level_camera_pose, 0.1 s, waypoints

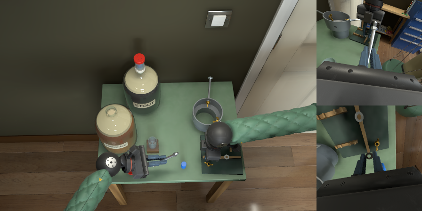R 198 1230 392, -6 100 -1, -2 -1 -100, 19. L 16 1153 343, 92 34 18, 19 0 -98, 8. Base. Camera 1297, 0 90 44, 100 0 0
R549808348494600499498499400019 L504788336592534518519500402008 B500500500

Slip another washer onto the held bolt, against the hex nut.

R544796346476597495499495400000 L504788336592535518519500402000
